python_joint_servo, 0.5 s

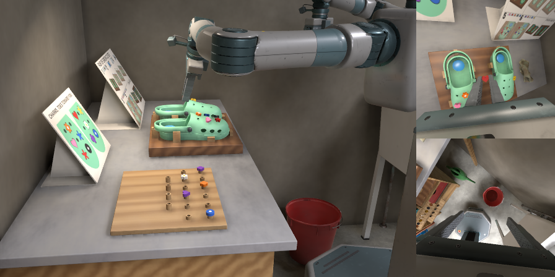R joints 99 33 -78 116 -76 101 -96, 507 -124 248, 0 0 -100, 0 -100 0, 128. L joints 104 87 -99 116 -98 69 -90, 551 517 169, 44 -5 -89, 76 -51 41, 20. Torso joints 655. Base. Camera -581 1276 501, 75 -57 -34, -60 -80 0
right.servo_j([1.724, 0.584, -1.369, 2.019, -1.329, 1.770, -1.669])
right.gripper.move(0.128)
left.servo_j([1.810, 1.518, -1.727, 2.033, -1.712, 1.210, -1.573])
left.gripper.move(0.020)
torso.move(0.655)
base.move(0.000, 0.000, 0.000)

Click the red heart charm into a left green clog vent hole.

right.servo_j([1.725, 0.584, -1.369, 2.021, -1.328, 1.770, -1.667])
left.servo_j([1.808, 1.353, -1.849, 2.073, -1.887, 1.061, -1.313])
left.gripper.move(0.000)
